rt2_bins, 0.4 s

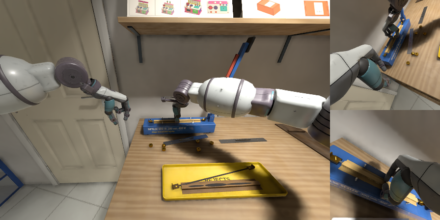R 875 96 77, -1 -3 -100, 97 23 -2, 0, tips 25 43 134, 27 72 135, 9 56 79. L 654 337 179, 0 0 -100, -91 43 0, 14, tips 21 -34 153, 23 -83 154, 8 -54 93. Base. Head 14 26. Camera 265 22 447, 87 22 -44, 24 -97 0

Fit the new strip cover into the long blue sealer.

0 128 128 128 128 128 128 250 127 122 130 127 133 130 128 128 128 128 128 128 128 128 128 225 128 128 128 128 128 128 128 128 128 128 128 128 128 128
